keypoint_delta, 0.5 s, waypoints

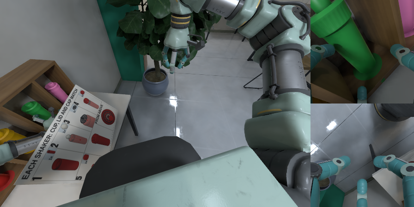R 80 263 409, 0 100 0, -97 0 -26, 43, tips 0 -30 147, 25 15 146, -26 15 147. L -632 549 314, -81 28 52, 54 -2 84, 98, tips 0 58 147, 49 -28 147, -49 -29 147. Base. Head -15 52. Camera 1439, 0 79 61, 100 0 0

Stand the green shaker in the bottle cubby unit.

R500500500505501502496501500t500500500i500500500m500500499 L506491466580488535516488581t500500500i500500500m499500500 B500500500
